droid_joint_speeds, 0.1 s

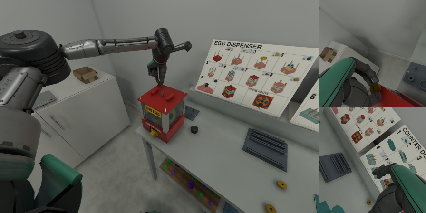R joints 130 94 -102 104 96 -74 -4, 459 -441 1086, -1 1 -100, 96 26 -1, 96, tips 15 -12 123, 24 106 124, 6 106 126, -10 41 66, -22 39 60. L joints 117 45 -107 90 68 -86 87, 603 264 1026, -3 1 -100, -74 -68 2, 18, tips 15 -29 124, 24 -61 125, 6 -64 125, -10 -40 63, -21 -39 57. Torso joints 247. Base. Head 25 34. Camera 134 36 1308, 68 35 -65, 42 -91 -5

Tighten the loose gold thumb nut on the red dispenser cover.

[-0.01, 0.00, -0.01, -0.03, 0.01, 0.01, -0.03, 0.00, 0.000, 0.000, 0.000, 0.000, 0.000, 0.000, 0.000, 0.000, 0.000, 0.000, 0.000, 0.000, 0.000, 0.000, 0.000, -0.18, 0.52, 0.28, 0.11, 0.43, 1.06, -2.22, 0.96, 0.000, 0.000, 0.000, 0.000, 0.000, 0.000, 0.000, 0.000, 0.000, 0.000, 0.000, 0.000, 0.002, -0.005, -0.016, 0.000, 0.000, 0.000, 0.00, 0.00, 0.00]
